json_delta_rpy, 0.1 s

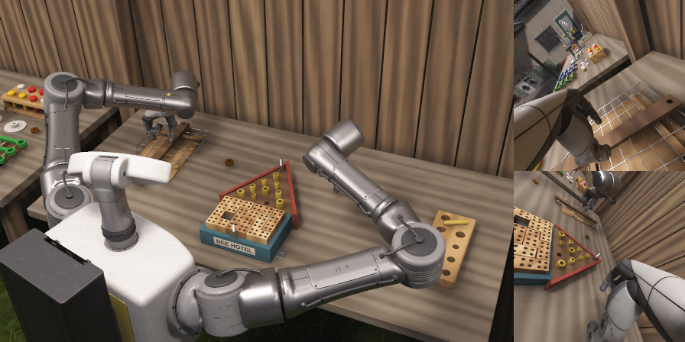R 633 -122 148, 17 -10 -98, 46 89 -1, 39, tips 13 13 129, 16 88 129, 7 47 80, -11 43 72. L 615 483 70, 0 0 -100, 33 -94 0, 25, tips 14 -22 134, 17 -79 136, 6 -47 80, -11 -44 71. Base. Camera -511 -833 1188, 62 51 -60, 61 -79 -4

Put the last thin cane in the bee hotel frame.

{"right": {"position": {"x": 11.0, "y": -21.0, "z": -4.6}, "rotation": {"roll": -1.0, "pitch": -2.0, "yaw": -1.8}, "grip": 0.25, "thumb": {"thumb_x": 0.4, "thumb_y": 3.7, "thumb_z": -0.6}, "index": {"index_x": 0.3, "index_y": -3.2, "index_z": -0.4}}, "left": {"grip": 0.25}}
